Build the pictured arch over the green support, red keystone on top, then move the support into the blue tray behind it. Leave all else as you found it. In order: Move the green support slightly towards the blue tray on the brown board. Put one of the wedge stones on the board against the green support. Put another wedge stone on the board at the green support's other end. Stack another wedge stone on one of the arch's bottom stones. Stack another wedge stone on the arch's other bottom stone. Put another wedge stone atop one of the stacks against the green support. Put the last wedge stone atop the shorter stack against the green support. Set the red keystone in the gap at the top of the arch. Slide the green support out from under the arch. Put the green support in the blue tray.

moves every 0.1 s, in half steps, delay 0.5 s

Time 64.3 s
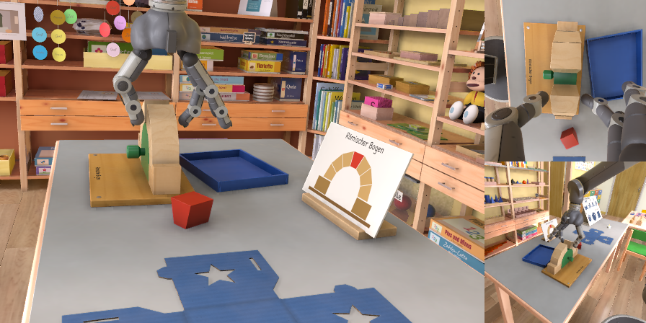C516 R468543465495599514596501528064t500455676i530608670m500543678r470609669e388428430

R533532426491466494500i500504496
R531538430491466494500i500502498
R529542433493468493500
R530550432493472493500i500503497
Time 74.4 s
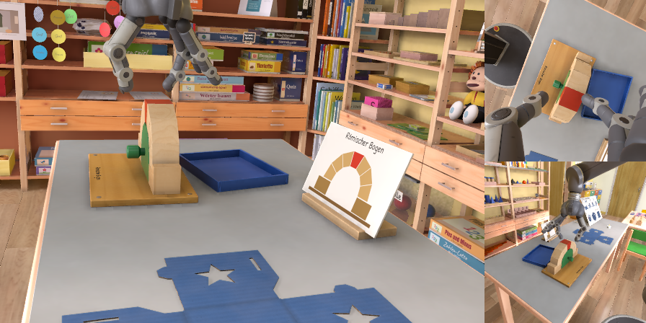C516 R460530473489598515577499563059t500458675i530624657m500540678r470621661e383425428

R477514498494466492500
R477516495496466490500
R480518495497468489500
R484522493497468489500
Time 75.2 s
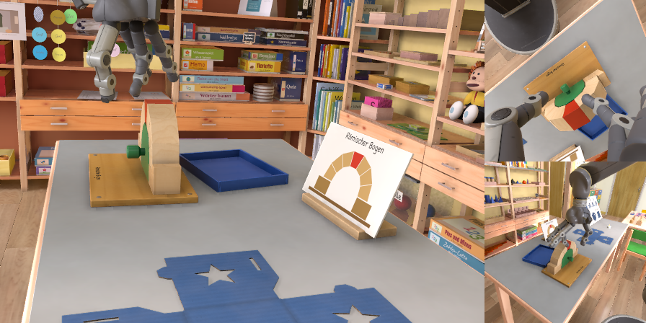C516 R449535472498600501535500594059t500458675i530624657m500540678r470625657e373422429

R500528494500466489500
R500526494501466487500
R501524496503466489500
R504524496503468489500
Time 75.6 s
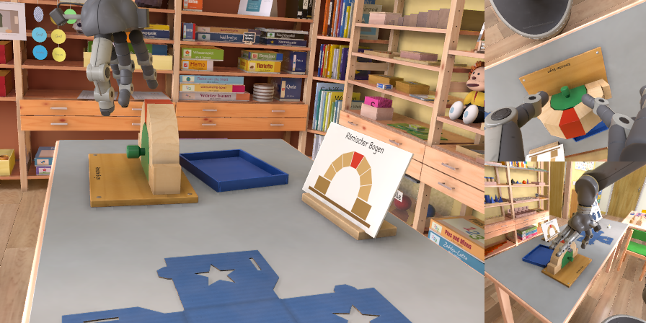C516 R446540471507600499509500600059t500458675i530624657m500540678r470625657e369421428

R507526496503468489500
R507524498504468490500
R506520500504474493500
R507516498503482494500
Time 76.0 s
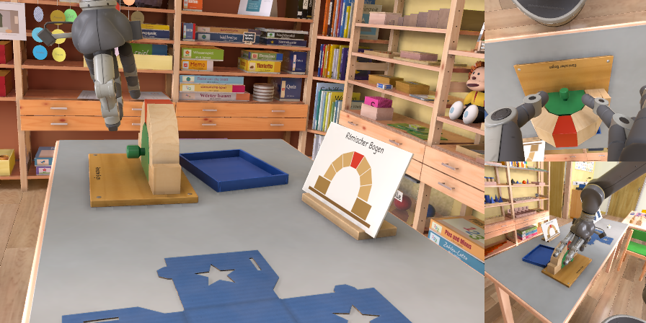C516 R446546470515599502483500599059t500458675i530624657m500540678r470625657e367420428

R506508500501490496500
hold
hold
R509516503t500504500m500496500
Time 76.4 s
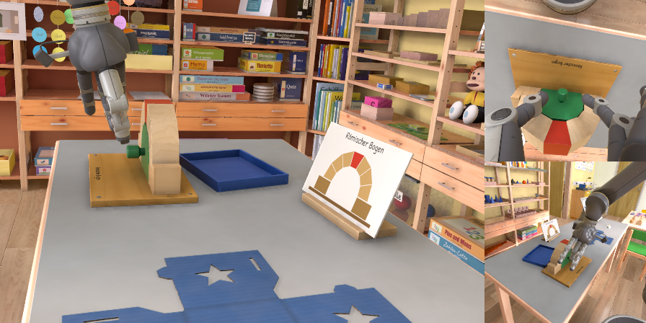C516 R448551469521597509459500591059t500458675i530624657m500540678r470625657e367420427

R518534507501500499500m500495500
R521536507t500504500
R514526505t500504500m500495500
R506512503t500504500m500495500
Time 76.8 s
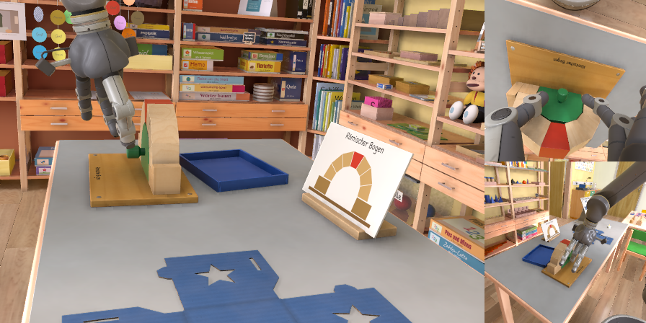C516 R449553470523597512453500588059t500458675i530624657m500540678r470625657e368420426

Rt500504500m500495500
Rt500504500m500495500
R500500500t500504500m500495500
Rt500504500m500495500
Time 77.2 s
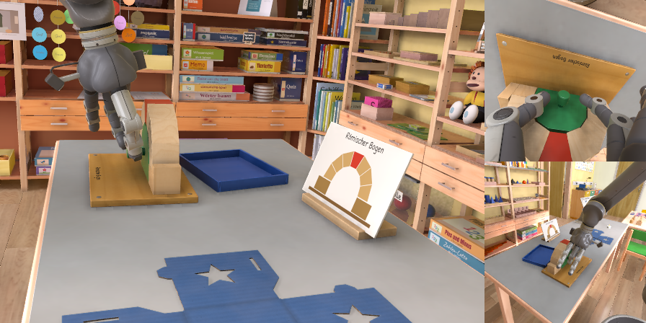C516 R452559471523597512453500589051t500461676i530624657m500536678r470625657e375422427

Rt500504500m500495500
Rt500504500m500495500
Rt500504500m500495500
Rt500504500m500495500
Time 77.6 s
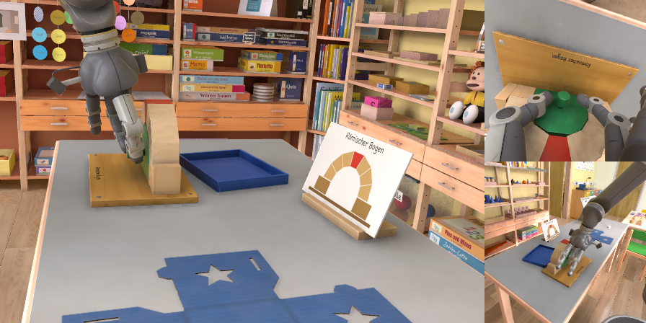C516 R453560471523596512453500589041t500466676i530624657m500530678r470625657e377423428

Rt500504500m500495500
Rt500504500m500495500
Rt500504500m500495500
Rt500499500m500499500
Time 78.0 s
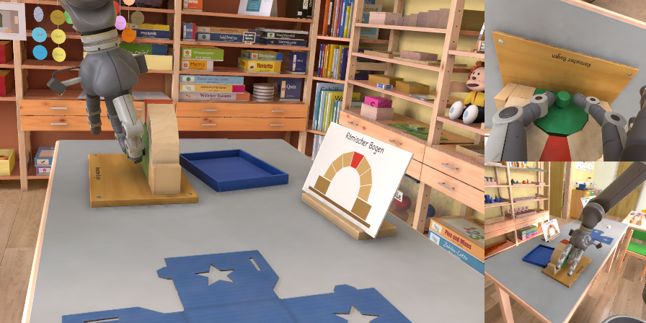C516 R453560471523596512453500589030t500470675i530624657m500524678r470625657e377423428

Rt500502499i500499502m500495498r500498502
Rt500505498i500496504m500491496r500494505
R491500497t500507498i500493506m500489496r500493506
R482500493t500507498i500493506r500492506
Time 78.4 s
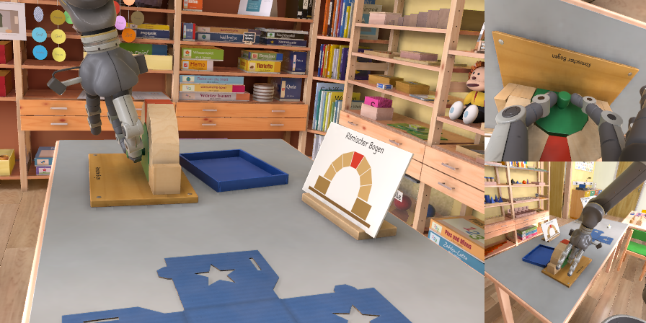C516 R453560471523596512453500589021t500474676i530624657m500519678r470625657e377423428

R470498491t500507498i500492506r500492506
R460498489t500508498i500492506r500492506
R457500489i500492506r500492505
R459500488i500492505r500492505
R460500486t500507498i500492505m500490496r500492505
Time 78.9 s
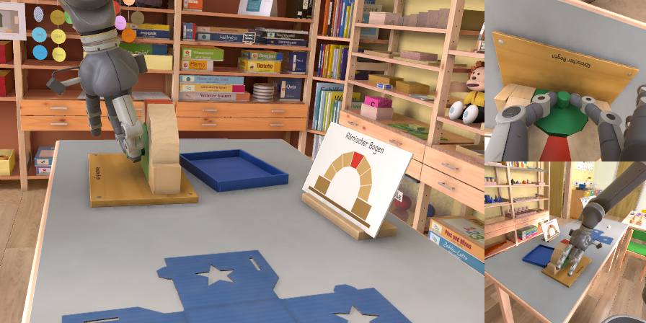C516 R452560471523596512453500589019t500474675i530621660m500517677r470620661e376423428

R460500486i500492505r500492505
R467500491i500492504r500492505
R476500493r500492504
hold
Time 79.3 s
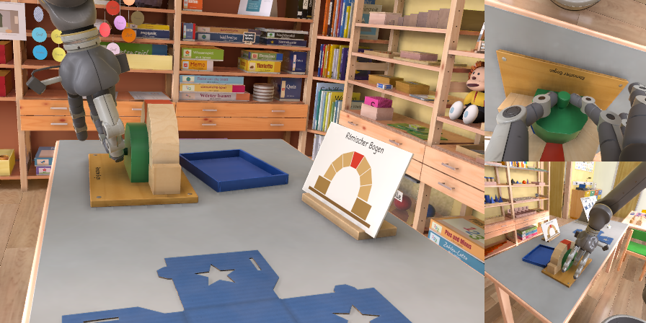C516 R444560469524596512453500589019t500475675i530612667m500517678r470611668e370421427

R496500499i500495502
R500500500
hold
Rt500505498i500499500m500492497r500499500
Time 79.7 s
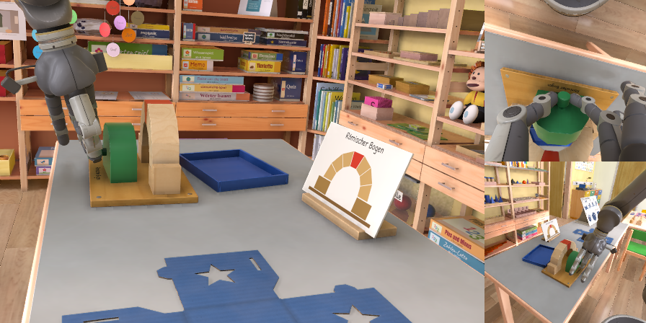C516 R436560466524596512454500589018t500475675i530602673m500517678r470601673e362419426

R500500500t500502499i500501500m500497499
R499500499t500499500i500502499m500501500r500501500
Rt500498500m500502500r500501500
Rt500497500m500503500
Rt500495500m500504500
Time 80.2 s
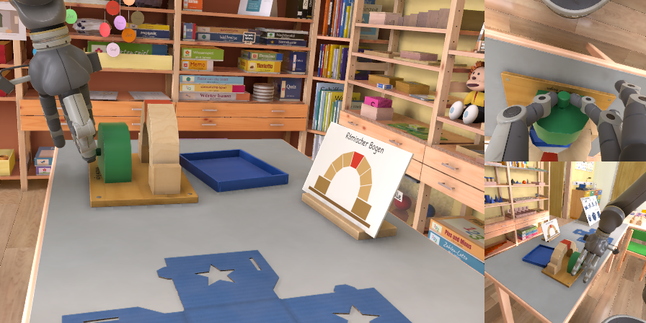C516 R434560465523596512453500589018t500475675i530595676m500517678r470595676e361419426

Rt500488500i500513493m500515500r500514492
Rt500480500i500517491m500522500r500517490
R497500500500500503500t500475500i500516490m500527500r500520487
R499500501496504510500t500472500i500515489m500528500r500515489
R501498501493508516500t500470500i500512491m500528500r500511491
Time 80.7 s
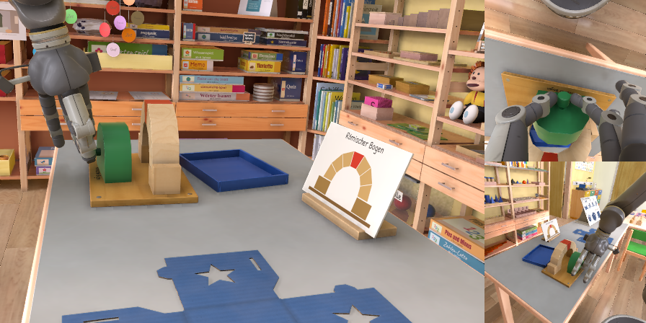C516 R434560465523596512453500589023t500473675i530596675m500519678r470596676e361419426

R503500500490510519500t500471500i500509493m500528500r500507494
R503500500490510519500t500478501m500524500r500505497
R516502507493508516500t500486499i500501499
R530506515496506510500t500494499i500503497
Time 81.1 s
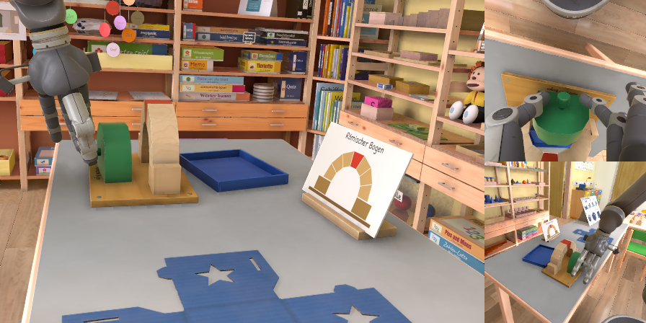C516 R434560465522597512453500589061t500456676i530612667m500540678r470612667e361419426

R540508519496504507500t500497499i500504496
R543508519496504507500
R536506515497502506500
R526504511499502504500i500503497
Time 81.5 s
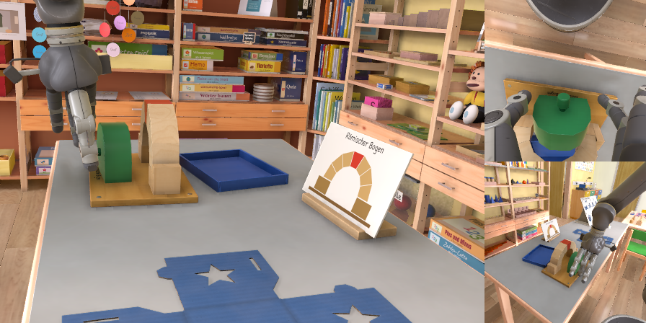C516 R434560465510599505460500592129t500423677i530622659m500575679r470623658e368420427

R513502507
hold
hold
Ri500503497
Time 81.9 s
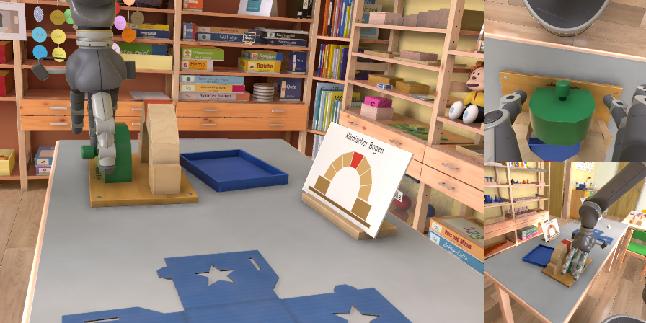C516 R442561469503600501464500593141t500417676i530622660m500581679r470624657e380424429

Rt500505500i500504497m500497499
R500498500500498500500t500513500m500489499
R499496499501496499500m500489499
Rt500509500m500488500
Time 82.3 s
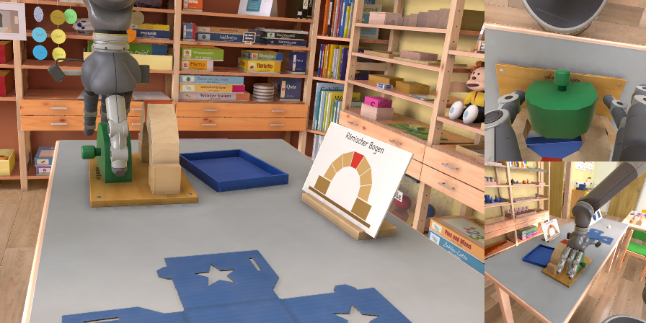C516 R445562471501600500464500593142t500416676i530621660m500581679r470624657e384426430

Rt500494500m500498500
Rt500500501i500498502m500490501r500498502
Rt500512502i500494505m500477501r500493506
R500500500t500525502i500493506m500463498r500493506
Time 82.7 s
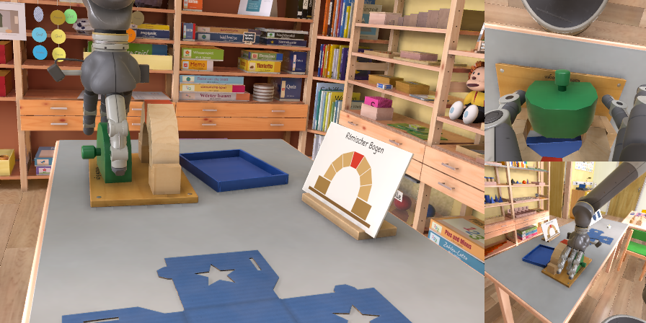C516 R445562471501600501464500593132t500421676i530623659m500577678r470624657e384426430

Rt500526500i500492506m500464496r500492506
Rt500527500i500492506m500463495r500492506
Rt500527500i500492506r500492506
Ri500492505m500462495r500492505
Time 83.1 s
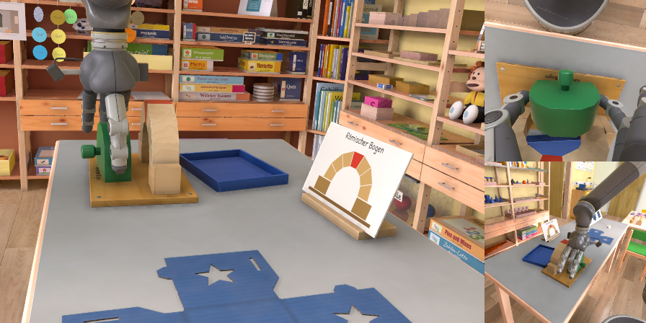C516 R445562470502600501463500593119t500424676i530624657m500567678r470624657e383425430

Rt500525501i500492505m500463496r500492505
R500496500t500523500i500492505m500465496r500492505
R499478501i500492505m500467497r500492505
R496454501t500522501i500493504m500468497r500492504
